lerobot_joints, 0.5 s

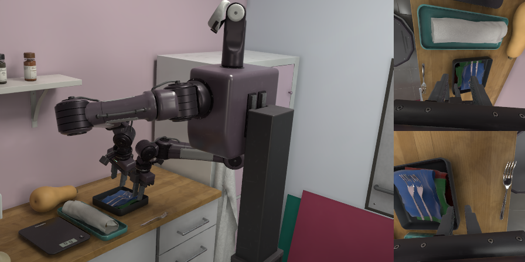R joints 13 0 -39 87 -31 -87 -19, 442 41 960, 19 1 -98, -98 1 -19, 19. L joints 78 62 -100 127 -56 -30 55, 416 164 1073, 35 -17 -92, 94 3 35, 40. Torso joints 941. Base. Camera -739 1156 1708, 60 -75 -27, -77 -64 6
{"right_j1.pos": 12.8, "right_j2.pos": 0.0, "right_j3.pos": -39.3, "right_j4.pos": 86.6, "right_j5.pos": -31.5, "right_j6.pos": -87.1, "right_j7.pos": -18.7, "right_grip.pos": 18, "left_j1.pos": 78.0, "left_j2.pos": 61.8, "left_j3.pos": -100.4, "left_j4.pos": 127.1, "left_j5.pos": -55.5, "left_j6.pos": -29.8, "left_j7.pos": 55.1, "left_grip.pos": 36, "t1.pos": 940.7, "forward.pos": 0.0, "left.pos": 0.0, "turn_left.pos": 0.0}

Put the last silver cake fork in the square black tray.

{"right_j1.pos": 8.1, "right_j2.pos": 3.5, "right_j3.pos": -43.4, "right_j4.pos": 93.7, "right_j5.pos": -29.8, "right_j6.pos": -88.5, "right_j7.pos": -14.4, "right_grip.pos": 20, "left_j1.pos": 78.0, "left_j2.pos": 61.7, "left_j3.pos": -100.4, "left_j4.pos": 127.0, "left_j5.pos": -55.5, "left_j6.pos": -29.8, "left_j7.pos": 55.0, "left_grip.pos": 36, "t1.pos": 940.7, "forward.pos": 0.0, "left.pos": 0.0, "turn_left.pos": 0.0}
